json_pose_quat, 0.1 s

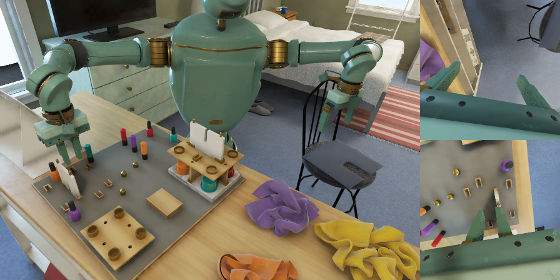R 582 -448 149, 0 0 -100, 69 -72 0, 22. L 477 344 174, 0 0 -100, -38 92 0, 110. Camera 1190 -161 634, -81 11 -58, 10 99 5
{"right": {"position": [0.582, -0.448, 0.149], "rotation": [0.000, -0.929, -0.371, 0.000], "gripper": 0.022}, "left": {"position": [0.477, 0.344, 0.174], "rotation": [0.001, 0.196, -0.981, 0.000], "gripper": 0.110}}

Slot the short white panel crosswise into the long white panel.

{"right": {"position": [0.585, -0.465, 0.138], "rotation": [-0.002, -0.929, -0.371, 0.000]}, "left": {"rotation": [0.000, 0.197, -0.980, 0.000]}}
